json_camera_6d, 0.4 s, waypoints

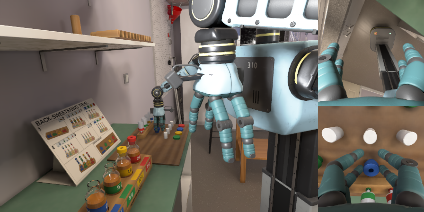R 7 132 1253, 6 97 25, -19 25 -95, 24, tips 19 -20 131, 19 20 131, -19 23 133, -19 -23 133. L 106 56 379, 7 97 25, -26 -22 94, 112, tips 19 66 131, 19 -66 131, -19 -66 131, -19 66 131. Base. Camera 485, -6 -97 -25
{"right": {"position": [0.007, 0.132, 1.253], "rotation": [0.980, -0.013, -0.201, -0.191, 0.253, -0.948], "gripper": 0.024, "thumb": [0.019, -0.020, 0.131], "index": [0.019, 0.020, 0.131], "middle": [-0.019, 0.023, 0.133], "ring": [-0.019, -0.023, 0.133]}, "left": {"position": [0.106, 0.056, 0.379], "rotation": [-0.963, 0.126, -0.240, -0.263, -0.220, 0.939], "gripper": 0.112, "thumb": [0.019, 0.066, 0.131], "index": [0.019, -0.066, 0.131], "middle": [-0.019, -0.066, 0.131], "ring": [-0.019, 0.066, 0.131]}, "base": [0.000, 0.000, 0.000]}

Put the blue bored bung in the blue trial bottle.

{"right": {"position": [-0.017, 0.112, 1.155], "rotation": [0.979, -0.013, -0.201, -0.191, 0.254, -0.948], "gripper": 0.024, "thumb": [0.019, -0.020, 0.131], "index": [0.019, 0.020, 0.131], "middle": [-0.019, 0.015, 0.130], "ring": [-0.019, -0.015, 0.129]}, "left": {"position": [0.106, 0.056, 0.378], "rotation": [-0.963, 0.125, -0.240, -0.263, -0.222, 0.939], "gripper": 0.112, "thumb": [0.019, 0.066, 0.131], "index": [0.019, -0.066, 0.131], "middle": [-0.019, -0.066, 0.131], "ring": [-0.019, 0.066, 0.131]}, "base": [0.000, 0.000, 0.000]}
